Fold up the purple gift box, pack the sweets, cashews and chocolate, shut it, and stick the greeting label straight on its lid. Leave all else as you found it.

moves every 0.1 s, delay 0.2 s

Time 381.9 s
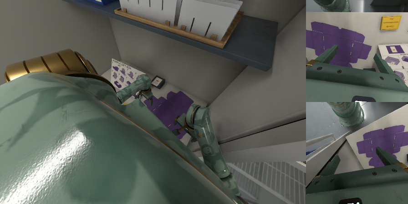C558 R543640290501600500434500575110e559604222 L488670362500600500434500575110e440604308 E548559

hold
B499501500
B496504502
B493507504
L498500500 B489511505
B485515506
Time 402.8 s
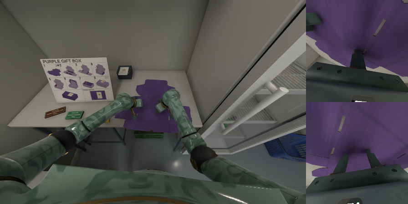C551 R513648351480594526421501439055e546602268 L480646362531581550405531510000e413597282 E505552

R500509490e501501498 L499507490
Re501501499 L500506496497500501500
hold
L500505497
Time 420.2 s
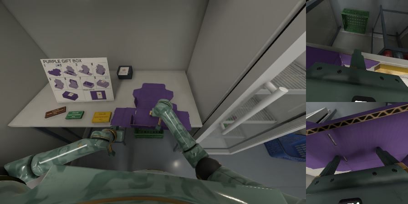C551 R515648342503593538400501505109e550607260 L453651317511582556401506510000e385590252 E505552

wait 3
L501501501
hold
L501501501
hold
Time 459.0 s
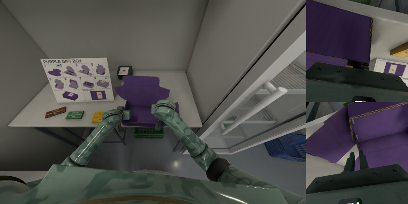C551 R515623340503580560400498506014e559608259 L456642348505573568400500507009e416610249 E505552

R545499495491499518497 L500519499
R542514501493499514500
R538527507495499509495
R535537511496499507500
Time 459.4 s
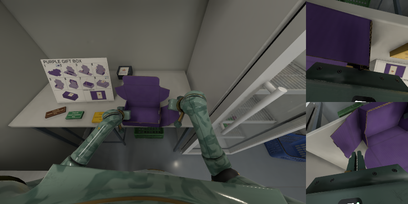C551 R531616335481585550403475506004e565610253 L456643348505574567400500507009e416610250 E505552

R530540512497499506500
R519527508
R506510504500500501500
hold
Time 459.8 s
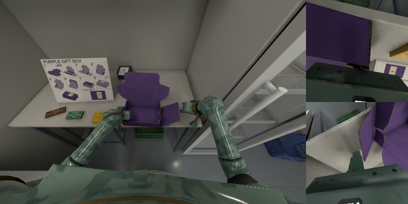C551 R547632339469584544407463506000e578610248 L456643348505575566400500507009e416610250 E505552

hold
hold
hold
hold
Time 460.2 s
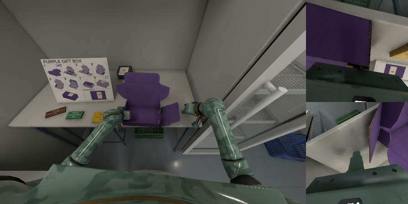C551 R548633339468584544408462506000e578610247 L456644348505575566400500507009e416610250 E505552

R499500502
hold
hold
hold
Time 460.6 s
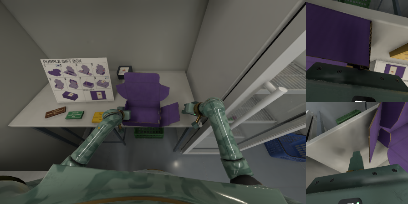C551 R548633339469584544408462506000e578610248 L456644348505575566400500507009e416610250 E505552

hold
hold
hold
hold
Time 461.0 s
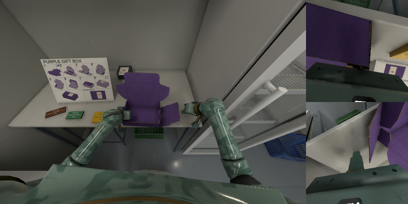C551 R548633339469584544408462506000e578610248 L456644348505575566400500507009e416610250 E505552

hold
hold
hold
hold
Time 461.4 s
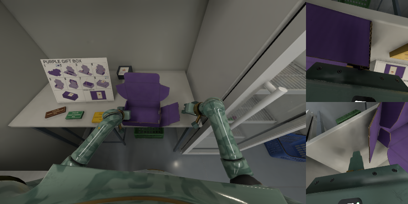C551 R548633339469584544408462506000e578610248 L456644348505575566400500507009e416610250 E505552

hold
hold
hold
hold
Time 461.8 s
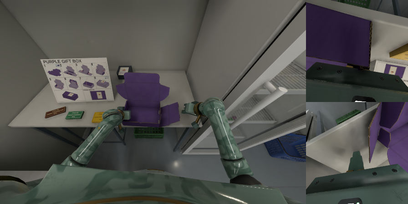C551 R548633339469584544408462506000e578610248 L456644348505575566400500507009e416610250 E505552

hold
hold
L500516500
hold
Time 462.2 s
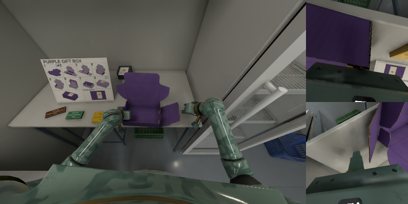C551 R548633339469584544408462506000e578610248 L456644348505575566400500507009e416610250 E505552

hold
hold
hold
hold
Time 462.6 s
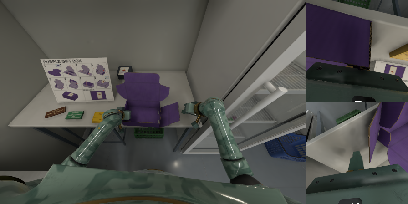C551 R548633339469584544408462506000e578610248 L456644348504575566400500507009e416610250 E505552

hold
hold
hold
hold
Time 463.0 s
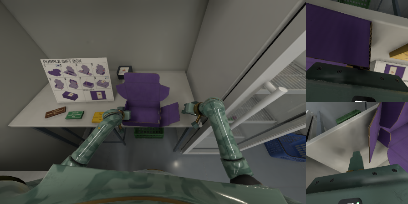C551 R548633339469584544408462506000e578610248 L456644348504575566400500507009e416610250 E505552

hold
hold
hold
hold
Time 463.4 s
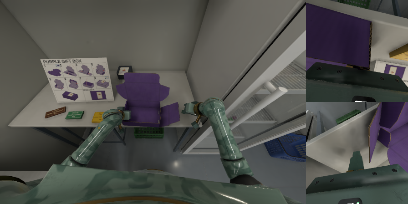C551 R548633339469584544408462506000e578610247 L456644348504575566400500507009e416610250 E505552

hold
hold
hold
hold
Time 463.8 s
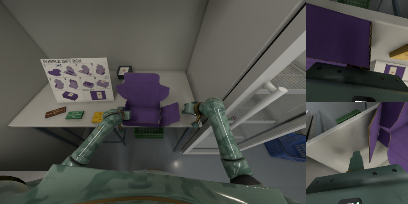C551 R548633339469584544408462506000e578610247 L456644348505575566400500507009e416610250 E505552

R493511502
R486519502
R482514502500501500500
R480501502501501500500
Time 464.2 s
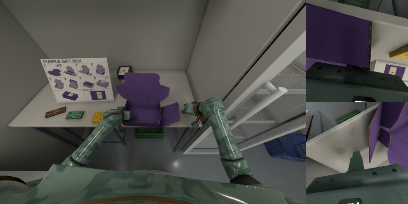C551 R547634339469584544408462506000e577610247 L456644348505575566400500507009e416610250 E505552

R479490503501501501500
R478484503502501501510
R477483503503501501509
R475485503503502501535
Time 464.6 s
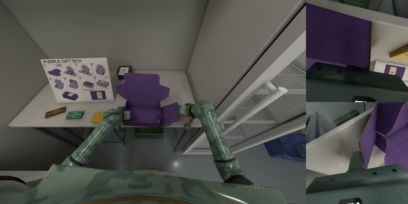C551 R539636340469583546408461507000e572611247 L456644348505575566400500507009e416610250 E505552

R473490504506503502500
R472495503508504502540
R471499503509504500540
R472502503508503498540
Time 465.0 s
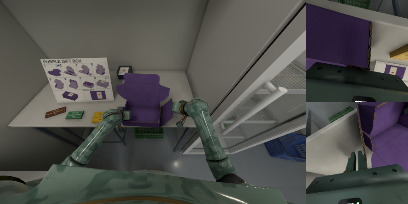C551 R527629341469579553409459507008e564612247 L456644348505575565400500507009e416610250 E505552

R473508503507503496527
R475510503507503495500
R482507502505501496500
R492504501
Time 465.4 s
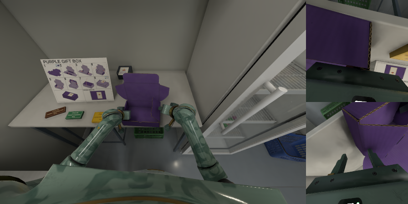C551 R516631342475573564408462508067e557613244 L455644348505575565400501507009e416610250 E505552

hold
hold
R496505502500500499489
R492507504501500499478
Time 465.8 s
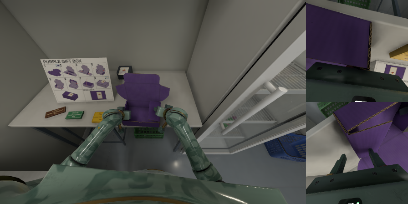C551 R513631342477571567407464507067e556613243 L456644348505575565400500507009e416610250 E505552

R491508506501500499500
R492508506501501498500
R494509504500501494500
R496511502499500490500
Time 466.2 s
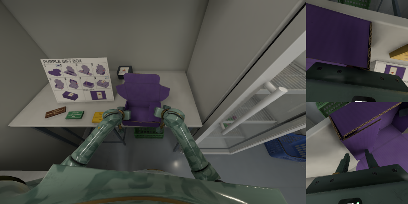C551 R510633343478570568407464506046e554612244 L456644348505576565400500507009e416610250 E505552

R498512502499500488500
R498512502499500487497e496498508
R499513502499500486500e498497510
R499515502498500487490e499497511
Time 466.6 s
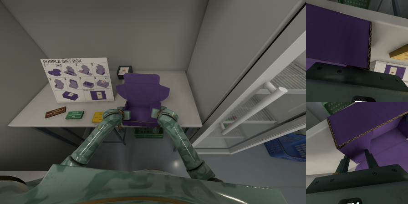C551 R508636344487572568403475507046e551612245 L456644348505576565400500507009e416610250 E505552

R500516501498500489500e499498509
R499516501498499491490
R503511501498499495490
R503506501498499499490
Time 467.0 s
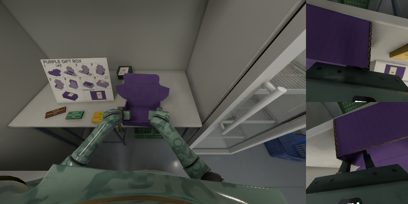C551 R510641344504574568400497508027e550611250 L455644348504576565400500507009e416610250 E505552

R506503501499500501490
R506502501499500500490
R506502501499500498490
R505503501499500498490
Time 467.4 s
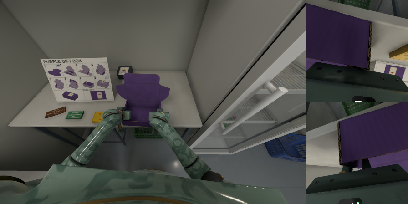C551 R511642343504574567400498508022e551611249 L456644348505576565400500507009e416610250 E505552

R504503501499500498490
R503503501498500497491
R503504501498500497492
R502504501499500497493
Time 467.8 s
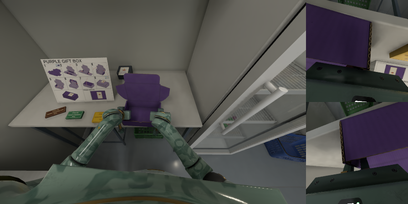C551 R512642343503574567400497507016e553611249 L456644348505576565400500507009e416610250 E505552

R502504501499500498493
R500504501499500499495
R500504501499500499495
R500506502499500500497
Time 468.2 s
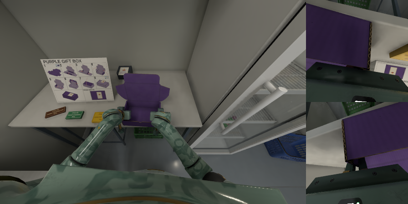C551 R512641343504574567400499507009e552611249 L456644348505576565400500507009e416610250 E505552

R501510504499500500500
R502514504
R502518504
R502522504
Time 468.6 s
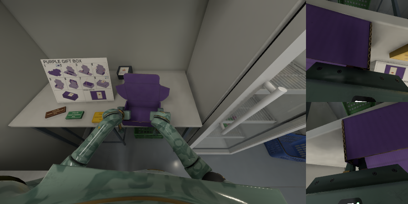C551 R512642344505574567400500508009e552611250 L456644348505576565400500507009e416610251 E505552

R502526504498500500505
R501525504
R501519504499500501506
R501517504500500501505
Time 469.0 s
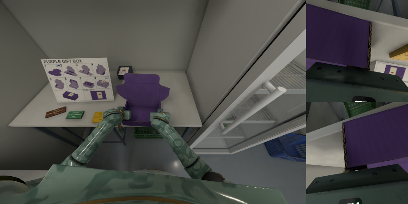C551 R512644344505574567400500508010e552611250 L456644348505576565400500507009e416610251 E505552

hold
hold
hold
hold
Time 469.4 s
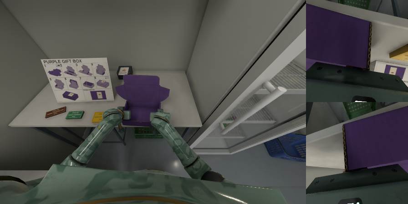C551 R512644344505575566400500508009e551611250 L456644348505576565400500507009e416610251 E505552

L501512502503500501510
L501510504503501502521
L501508506504501502500
L501507507504500502500
R501516504 L501508507504500504500
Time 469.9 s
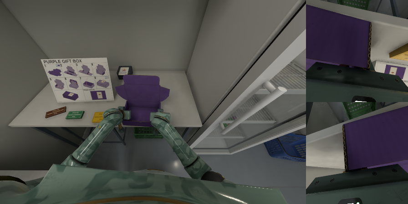C551 R513644344505575566400500508009e552611250 L456644348504577564400499508030e417610252 E505552

L500511507503500505500
L500514506503500506500
L500516506503499506500
L500517506502499504500
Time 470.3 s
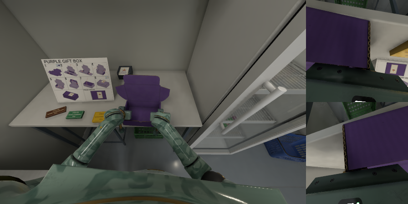C551 R513645344505575566400500508009e552611251 L456644349501575566401493509030e418610252 E505552

L501516506502499501491
L502513505502498498500
L502509504503498495491
L503506504503498493500
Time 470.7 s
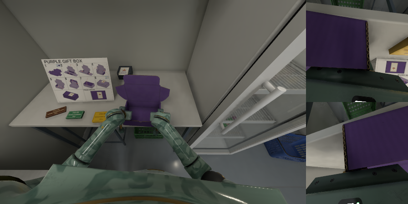C551 R513645344505575566400500508009e552611251 L455645349499576565401490510021e418610253 E505552

L502503503503498493495
L500503503503499495500
L500504503
L500504503
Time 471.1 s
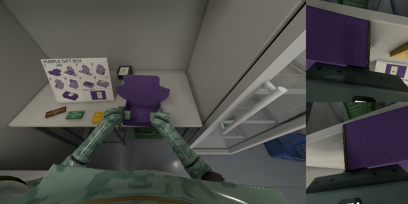C551 R513644344505575566400500508009e552611250 L456644348504576565400499508010e417610251 E505552

L500504503503500500497
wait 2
R501513505 L500503503
R500509505 L501502503
R499506505 L502502502
R499503507 L503501504
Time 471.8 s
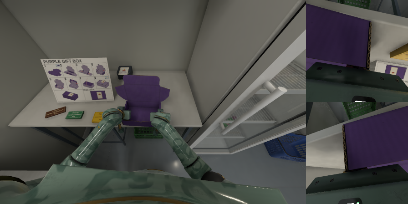C551 R512644344505575566400500508009e552611250 L456644348505576565400500508009e416610251 E505552

R500502516 L505501515503501499500
R502502527501501500500 L506501527
R503503532e500490528 L507502532
R503503533500501501500e501489529 L508502533
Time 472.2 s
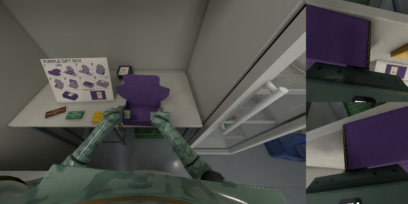C551 R513644346505575566400500507009e552610251 L456644350505575565400500508009e418610252 E505552

R503503533 L508502533502502499500
R502503530501502501500 L507502531
R501503519 L506502519
R500503508 L504502507
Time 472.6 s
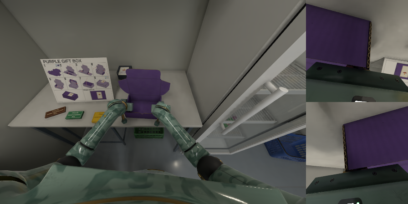C551 R515644360506575566400501508009e551605265 L458644365505575565400500509009e423607267 E505552

hold
hold
R499503502501500501521 L504502501502501499521
hold
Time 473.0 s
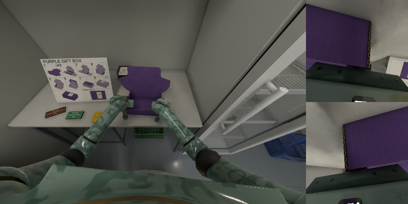C551 R515644363506575566400501509009e551604266 L459644369506575565400499509009e423607268 E505552

hold
hold
R500493498501501500500 L500492496e495499497
R500475492 L499474490e493500494
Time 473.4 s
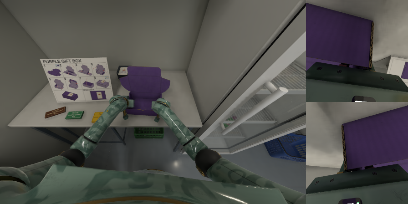C551 R515644363505575566400500508030e550604266 L459643369507575566401500510030e423607268 E505552

R500459487 L497461484
R499454484 L494462477
R500464488 L490472472
R500483494 L485485467
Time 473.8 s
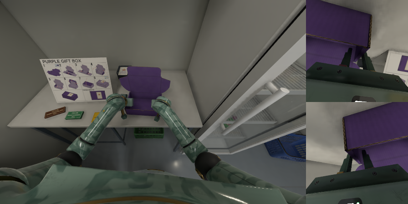C551 R515635360506575566400500509030e549605262 L459634364507574566401500510030e421607265 E505552

L486493472
L493498485
L498500496
hold
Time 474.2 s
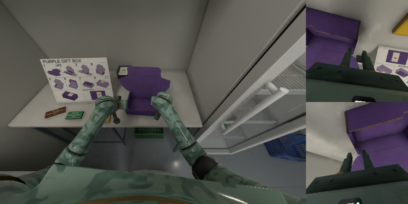C551 R515626357506575566400500509030e547606261 L454626352507574567401500510030e416608256 E505552

hold
hold
hold
R501499498 L499500499
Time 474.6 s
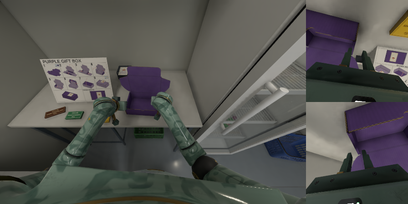C551 R514626357506575566400500509030e547606260 L453626351507574567401500510030e415608255 E505552

hold
hold
hold
hold
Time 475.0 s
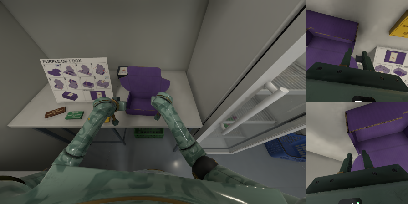C551 R515625356506575566400500509030e547606260 L453626351507574567401500510030e415608255 E505552

R500497500e503496502 L500497500e506499498
R500489499e503489501 L500489500e516496494
R500483499e502483500 L501483499e523492491
R500484499e501482500 L500484499e525491491
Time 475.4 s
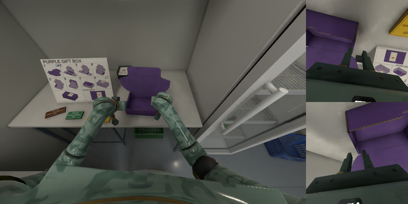C551 R515625356506575566400500509030e547606260 L453626351507574567401500510030e416609254 E505552

R500491500e501488500 L500491499e524495492
L500498500e518500495
hold
hold
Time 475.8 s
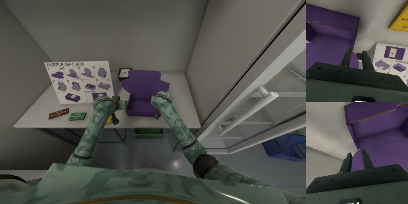C551 R515626358506575566400500509030e548605262 L453626352507574567401500510030e428612252 E505552

hold
hold
Re507499504
Re515498509
Re515497509
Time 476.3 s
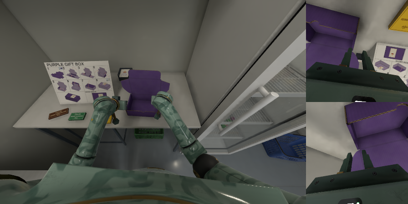C551 R515625358506575566400500509030e548605262 L453626352507574567401500510030e428612252 E505552

hold
hold
hold
hold
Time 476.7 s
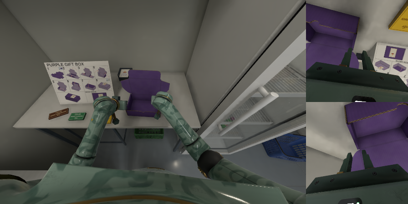C551 R515626358506574566400500509030e552605265 L453626352507574567401500510030e428612252 E505552

hold
B503505495
B509517484
B516530471
B522540461
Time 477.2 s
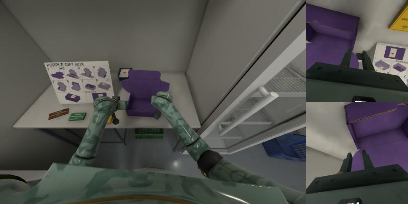C551 R515625358506574566400500509030e552605265 L453626353507574567401500510030e427612252 E505552

B525543457
B524541459
B519532467
B511519480
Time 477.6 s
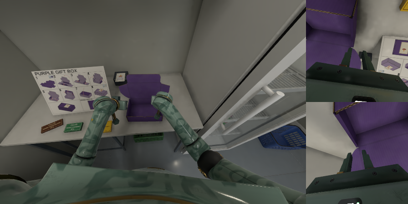C551 R515626358506575566400500509030e553605265 L454626352507574567401500510030e429612252 E505552

hold
hold
hold
hold
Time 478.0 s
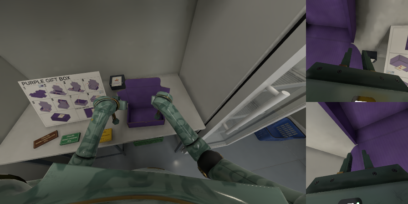C551 R515626358506575566400500509030e553604264 L454627352507574566401500510030e429612251 E505552

hold
hold
hold
R520497487 L486502483497514503514
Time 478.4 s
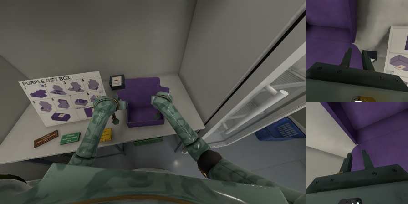C551 R515626358506575566400500509030e553605265 L453626352507574567401500510030e428612251 E505552

R538496475 L470506467494527505527
R545495468 L463506459492533506500
R546495468e534511468 L464506458492534507514
R548496469e536507469 L464506459492534507500
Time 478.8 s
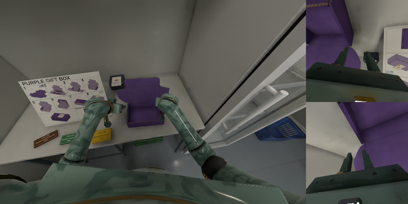C551 R525625351506575566400500509030e561609255 L445628344519578559406496534057e408607245 E505552

R548496470e536504468 L463506459492534506514
R547495469500501500500e535501467 L462506458492534506500e454460485
R547495469e537498466 L461505457492534507513e463462487
R547495469e538494465 L461505457492534507500e470464490
